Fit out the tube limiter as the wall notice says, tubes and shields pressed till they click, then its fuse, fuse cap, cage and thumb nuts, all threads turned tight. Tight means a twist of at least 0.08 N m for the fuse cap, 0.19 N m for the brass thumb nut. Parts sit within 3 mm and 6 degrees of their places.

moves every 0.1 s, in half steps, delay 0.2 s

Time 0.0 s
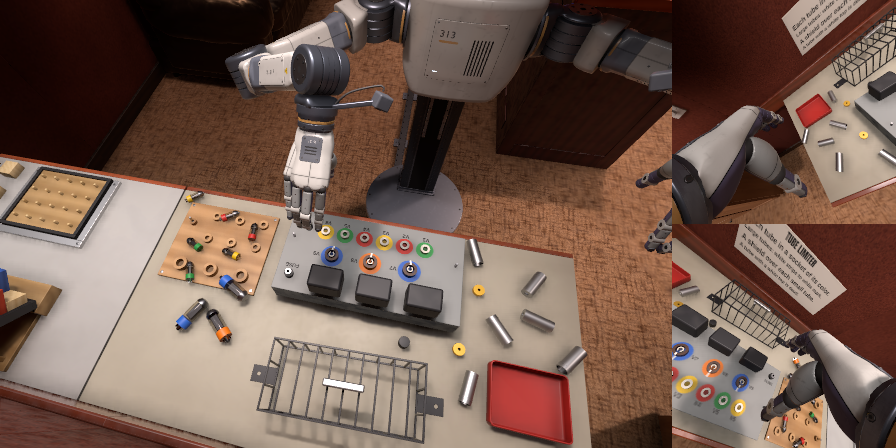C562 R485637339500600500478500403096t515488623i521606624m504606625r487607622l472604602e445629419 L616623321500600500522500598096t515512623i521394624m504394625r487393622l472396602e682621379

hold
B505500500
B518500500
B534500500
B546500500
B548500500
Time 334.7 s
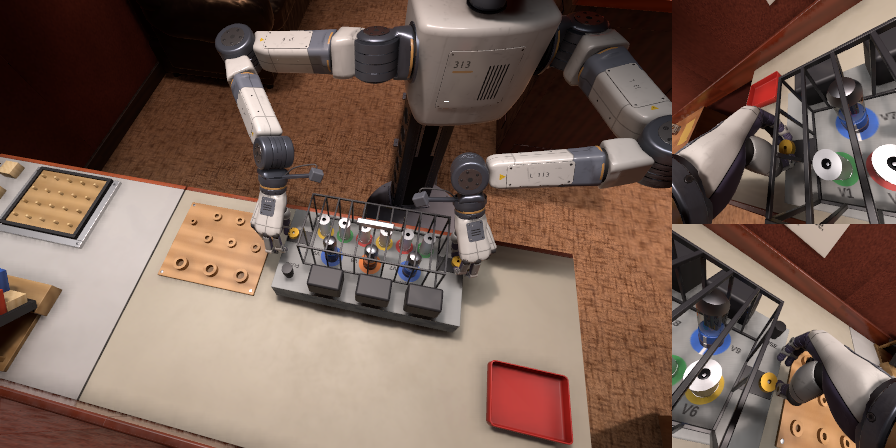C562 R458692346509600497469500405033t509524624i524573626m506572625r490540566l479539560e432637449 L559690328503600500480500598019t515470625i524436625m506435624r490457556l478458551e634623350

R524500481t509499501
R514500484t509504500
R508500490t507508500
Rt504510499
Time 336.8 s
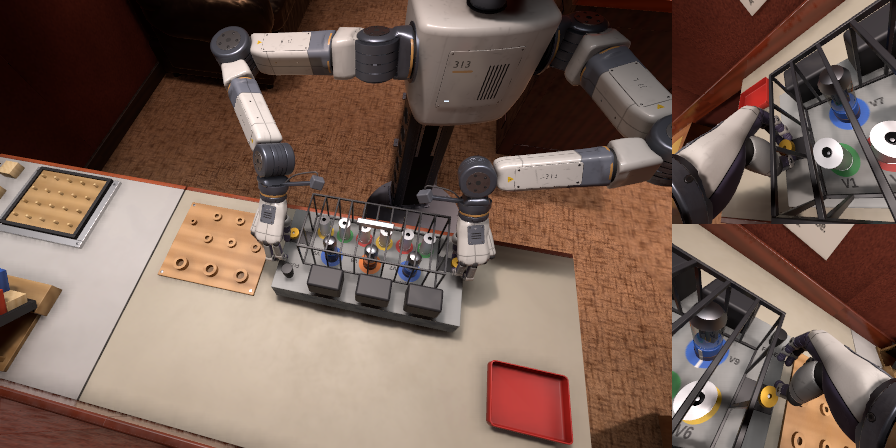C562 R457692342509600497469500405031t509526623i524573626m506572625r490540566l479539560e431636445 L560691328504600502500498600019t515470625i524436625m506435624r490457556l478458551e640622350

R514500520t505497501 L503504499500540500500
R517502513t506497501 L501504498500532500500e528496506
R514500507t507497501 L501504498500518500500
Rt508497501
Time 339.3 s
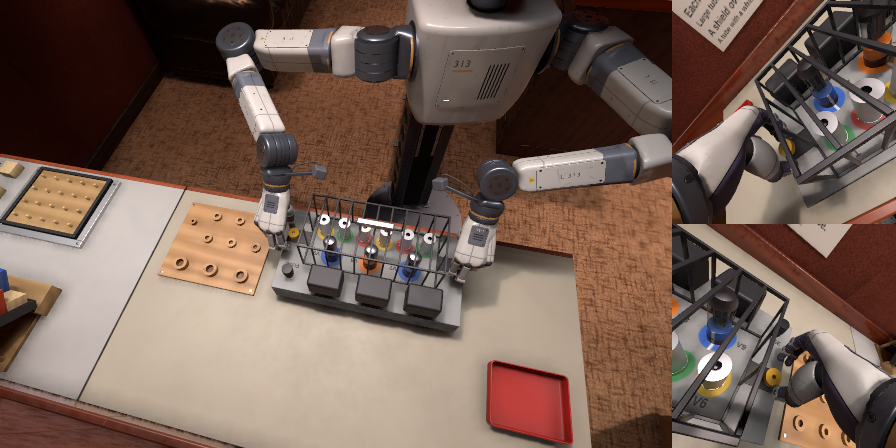C562 R459692347509600497469500405038t515520624i524573626m506572625r490540566l479539560e432637449 L560691328504600501531498595036t515479625i524428625m506427625r490459560l478460555e647621352

Rt505511498 L500502494500466500500r500500502l500500502
L498500493500452500500r500500502
Rt506511498 L498500493500448500500r500500502
Rt506512498 L503498486500462500500l500500501e468502495
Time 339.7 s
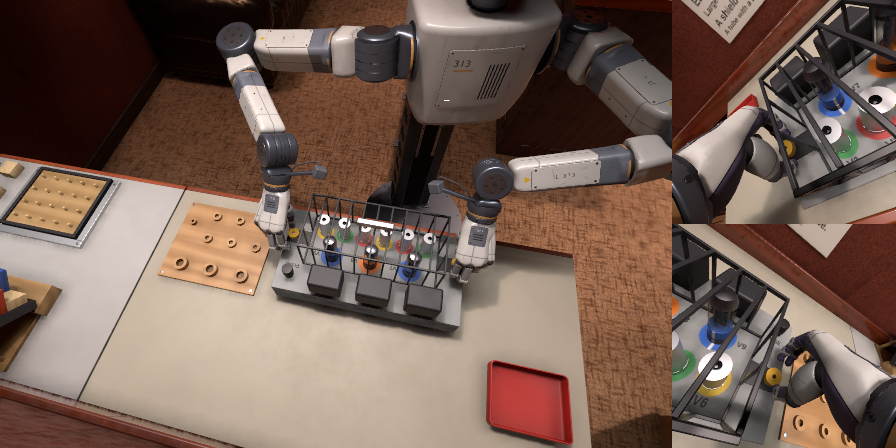C562 R459692347509600497469500405037t515520624i524573626m506572625r490540566l479539560e432637449 L560691327504600501514498599036t515479625i524428625m506427625r490460565l478460558e643622351

L509500480e492496499
L516500474e512492502
L520502473
L517502470t500496499l501501501
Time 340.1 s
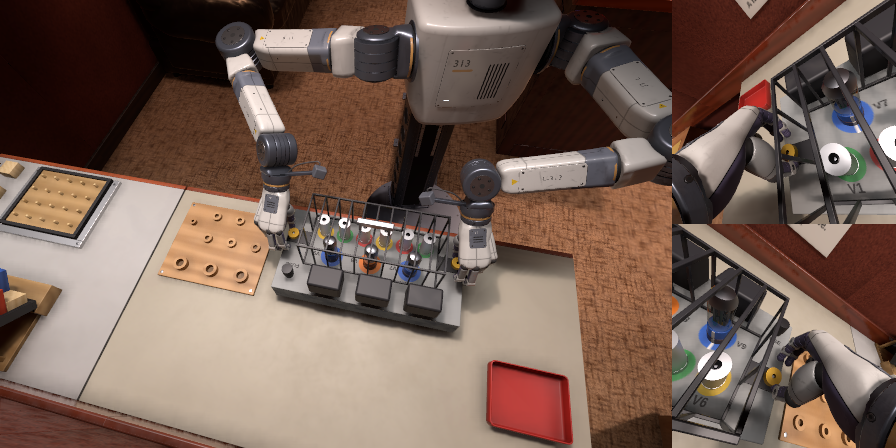C562 R459692348509600497469500405037t515521624i524573626m506572625r490540566l479539560e432637450 L561691325503600502497498600039t515482625i524428625m506427625r490460566l478460559e640622350

L512502466t500493499
L502502465t500490498
Rt506512498 L491500467t503487498
L477500475t506487499
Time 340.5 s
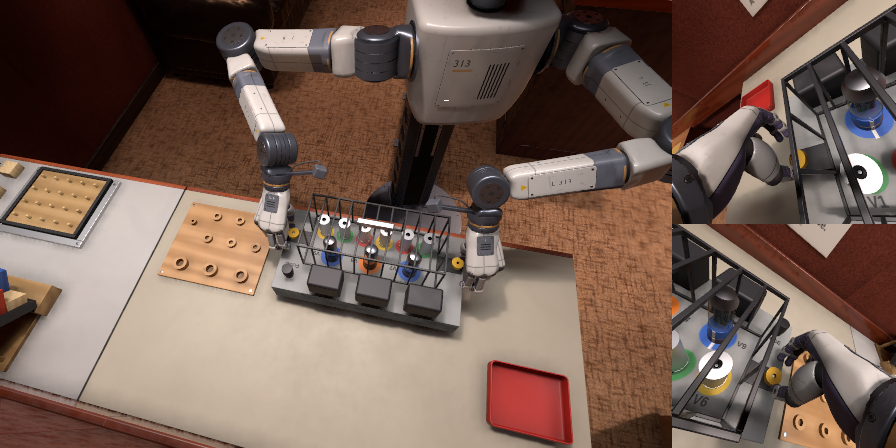C562 R459692348509600497469500405037t515521624i524573626m506572625r490540566l479539560e432637450 L563691320504600502497498600043t510486624i524428625m506427625r490460566l479461560e642623351

L469500486t508490499
L468502499
L473504509t506500501
L483502517t500505501
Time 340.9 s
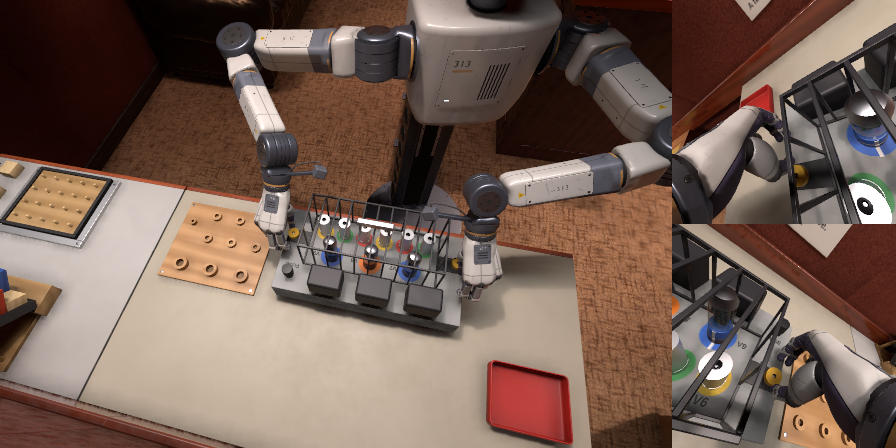C562 R459692348509600497469500405037t515521624i524573626m506572625r490540566l479539560e432637450 L559691317504600502497498600029t516472623i524428625m506427625r490460566l479461560e638623350

L489502524t498507501
Rt506513498 L499502525t497507501
L510504525t496509501e510490502
L523504519t495510502e518494502
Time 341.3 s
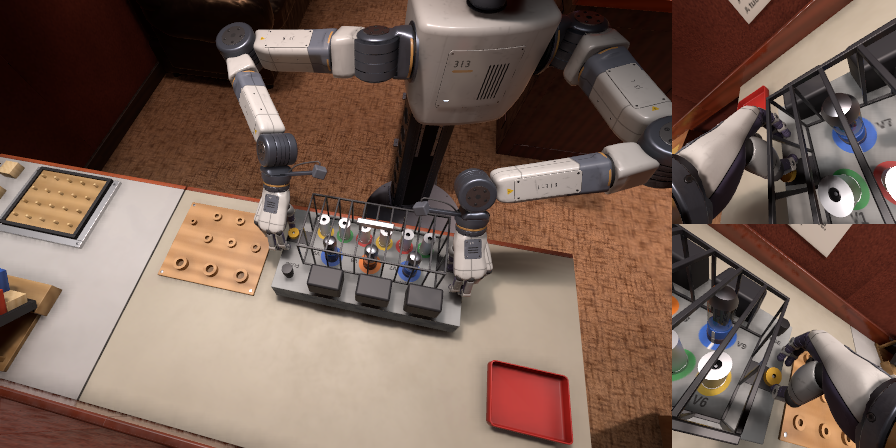C562 R459692348509600497469500405037t515521624i524573626m506572625r490540566l479539560e432637450 L556691321503600502497498600030t518473623i524428625m506427625r490460566l479461560e635624350

L530504511t494509501e522494504
L533502497t492506500
Rt505513498 L531502484t492501500
L524500475t494497500
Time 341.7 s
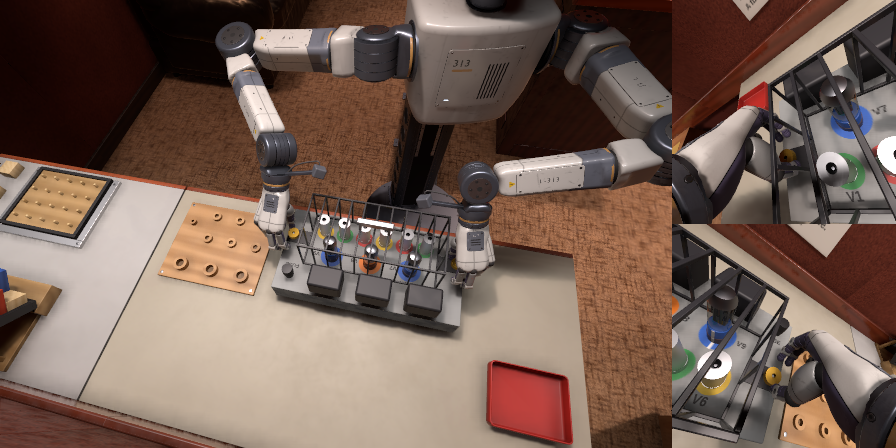C562 R459692348509600497469500405036t515521624i524573626m506572625r490540566l479539560e432637450 L560691324503600502497498600042t517485625i524428625m506427625r490460566l479461560e639622350

L515502469t497494500
L501502468t500493499
L489502471t503492499
L478502479t505493499
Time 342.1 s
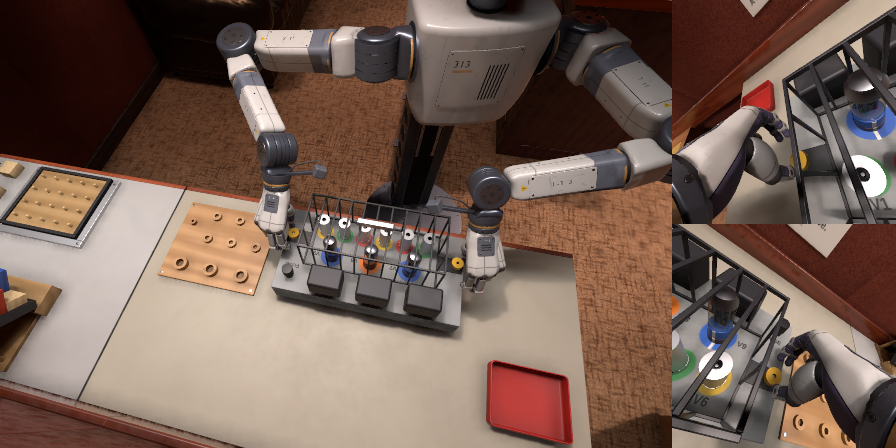C562 R459692348509600497469500405036t515521625i524573626m506572625r490540566l479539560e432638450 L563691320504600502497498600041t508484625i524428625m506427625r490460566l479461560e642623351

L473502488t507493500
L468502499t509495500
Rt507513498 L471502511t509499501
L478504520t508503501
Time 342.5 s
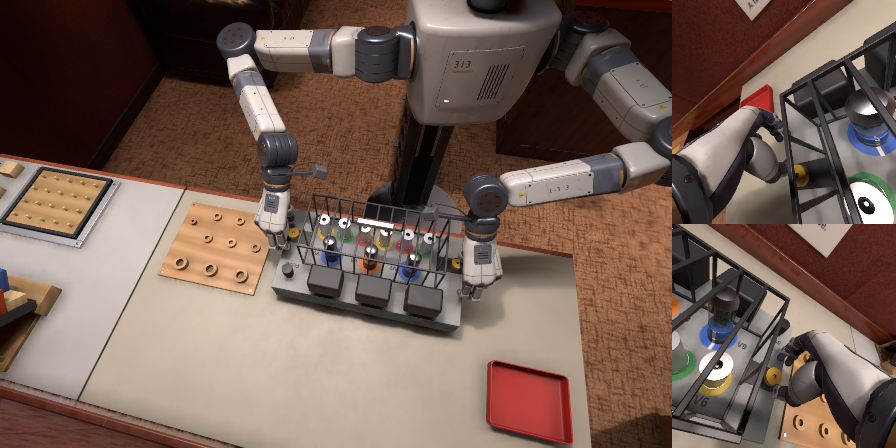C562 R459692348509600497469500405037t514521625i524573626m506572625r490540566l479539560e432637450 L559691317504600502497498600030t511473623i524428625m506427625r490460566l479461560e638623350

L489504526t506506501
Rt506514497 L500504528t503507501e500494500
L510502525t499507501
L520502516t497506501
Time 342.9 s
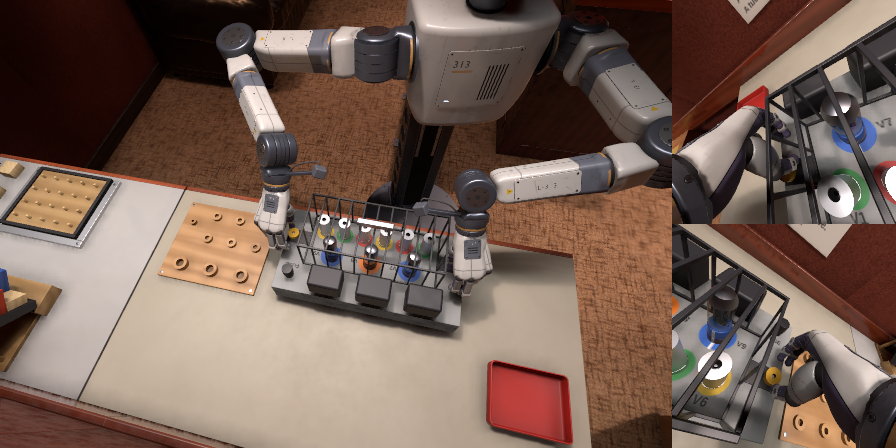C562 R459692348509600497469500405037t515521625i524573626m506572625r490540566l479539560e432637450 L556691321504600502497498600032t521475624i524428625m506427625r490460566l479461560e636624350

L527502508t496504500
L529502496t494503500
L531502486t492501500
L524502475t492497500
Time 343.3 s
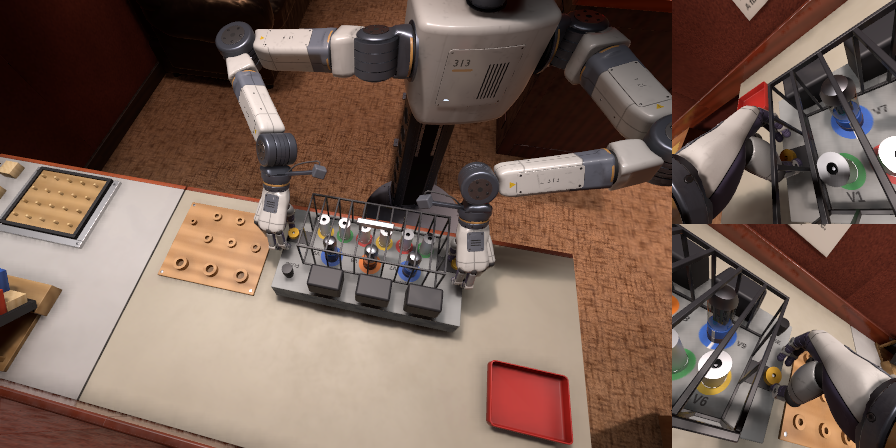C562 R459692348509600497469500405036t515522624i524573626m506572625r490540566l479539560e432637450 L560691324503600502497498600041t521484625i524428625m506427625r490460566l479461560e639623350

L516502468t493493499
L502502465t495490499
L491502467t499488499
L479500475t503488499
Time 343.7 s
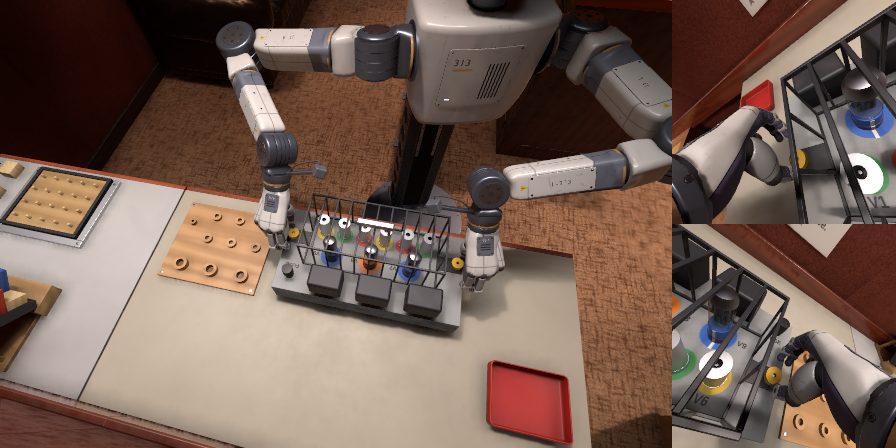C562 R459692348509600497469500405036t515522624i524573626m506572625r490540566l479539560e432637450 L563692320504600502497498600043t509486624i524428625m506427625r490460566l479461560e642623351

L471500485t507490499
Rt507513498 L469502497t508494500e472498496
L470502506t509499501e474498497
L479502518t507503501e477494498
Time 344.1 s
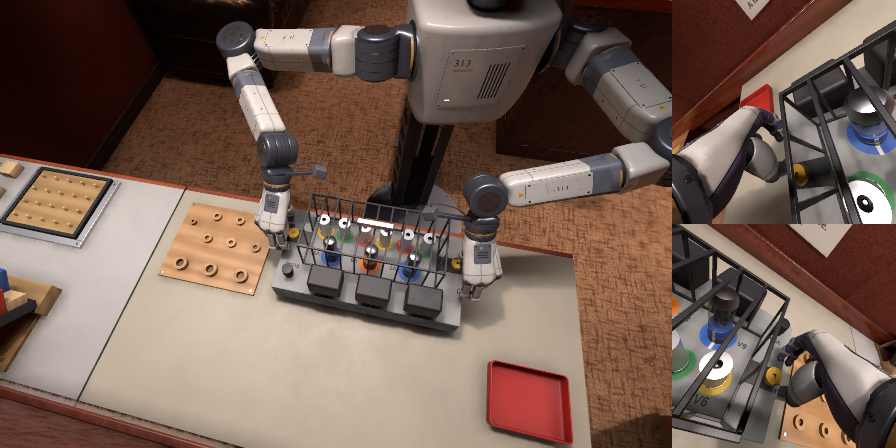C562 R459692348509600497469500405036t515521624i524573626m506572625r490540566l479539560e432637450 L559691317504600502497498600028t511471623i524428625m506427625r490460566l479461560e638623350

L487502523t505506501
L499502525t502506501
L511502523t500508502
L521504518t498509502
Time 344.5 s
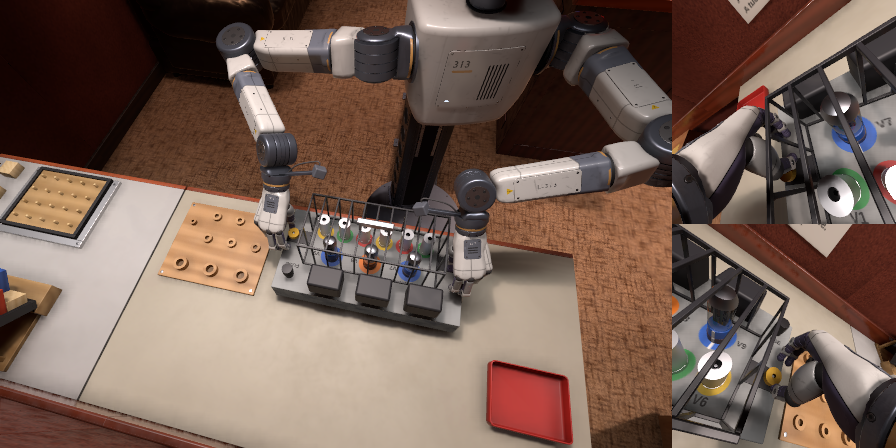C562 R459692348509600497469500405037t515521625i524573626m506572625r490540566l479539560e432637450 L556691321504600502497498600028t520471623i524428625m506427625r490460566l479461560e635623350

L526504510t495509501
L525504503t493507500
Rt506513497 Lt491504500
Lt491500499
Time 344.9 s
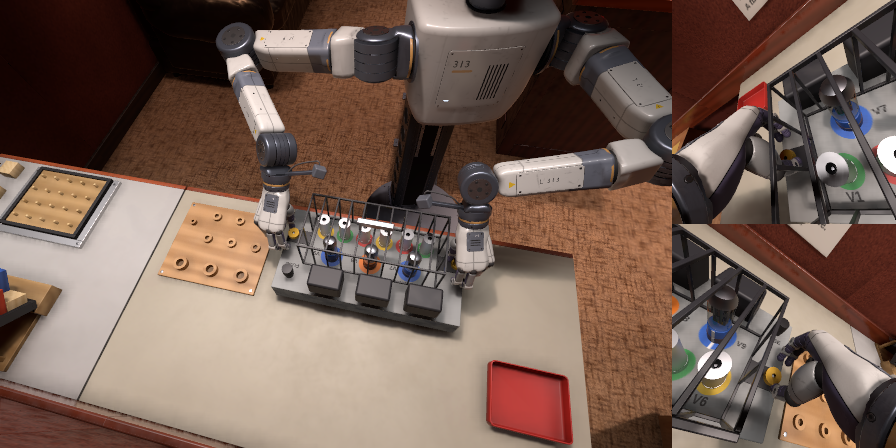C562 R459692348509600497469500405036t515521625i524573626m506572625r490540566l479539560e432637450 L559692324503600502497498600040t521483625i524428625m506427625r490460566l479461560e639623350

Lt493497499
Lt496495499
Lt499494500
Lt501493500
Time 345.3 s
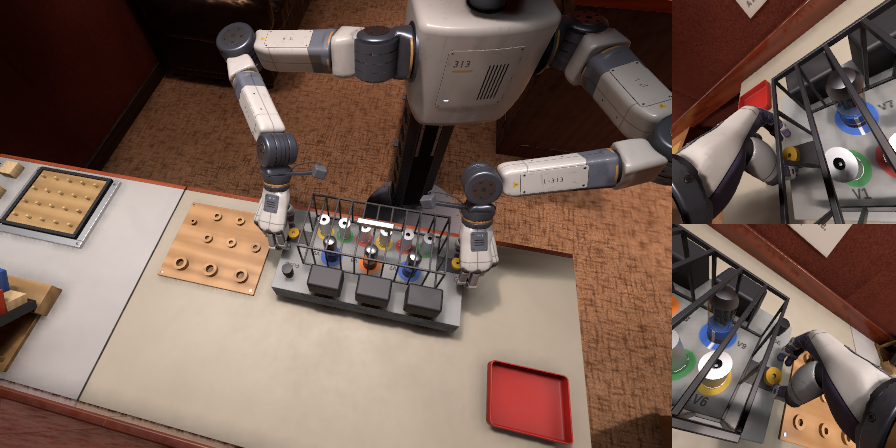C562 R459692348509600497469500405036t515521624i524573626m506572625r490540566l479539560e432637450 L560692324504600502497498600041t511484625i524428625m506427625r490460566l479461560e639623350

Lt502493500
Lt502492499
L503502492t503491499
L511502487t503491499
L516502478t504490499
L517502470t503489499
Rt505513498 L509502463t503487498
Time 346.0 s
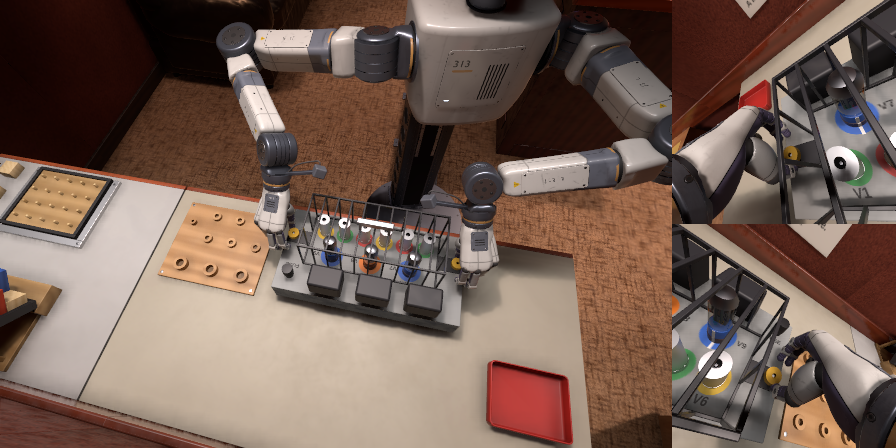C562 R459692348509600497469500405036t515522624i524573626m506572625r490540566l479539560e432637450 L561692324504600502497498600041t514484625i524428625m506427625r490460566l479461560e641623350

L496502464t504485498
L481500470t506487498
L472500483t506493499
Rt507513498 L470502493t504500500
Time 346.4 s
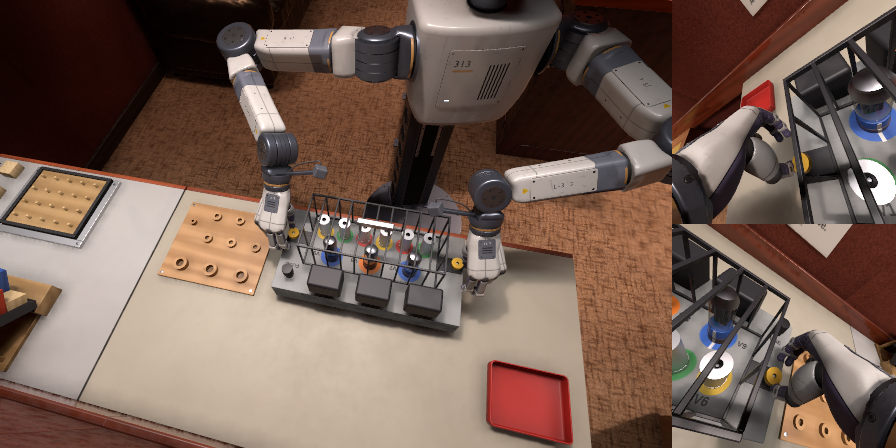C562 R459692348509600497469500405037t514521624i524573626m506572625r490540566l479539560e432637450 L563692318504600502497498600031t512474623i524428625m506427625r490460566l479461560e641623350

L473502503t500507501
L479502511t498508502e475494497
L486502520
L495504526t498507501
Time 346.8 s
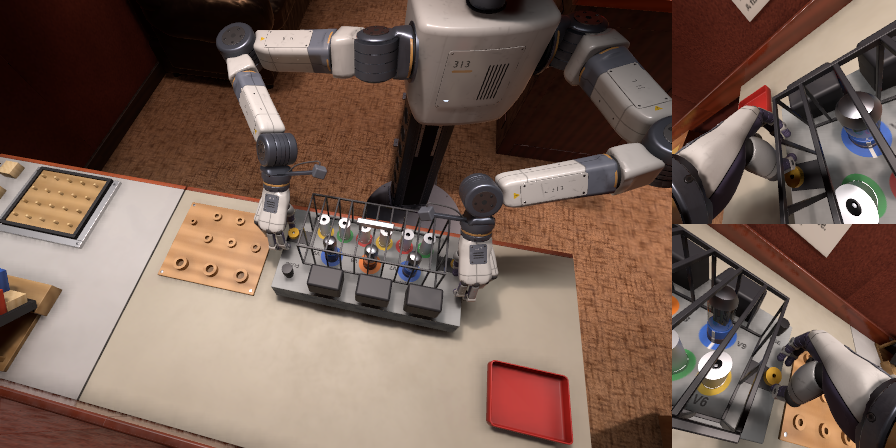C562 R459692348509600497469500405037t515521624i524573626m506572625r490540566l479539560e432637450 L558692318504600502497498600030t517473623i524428625m506427625r490460566l479461560e636624350

L507504528t498508501
L517504523t497510501
L526504516t495510501
L532504505t493508501
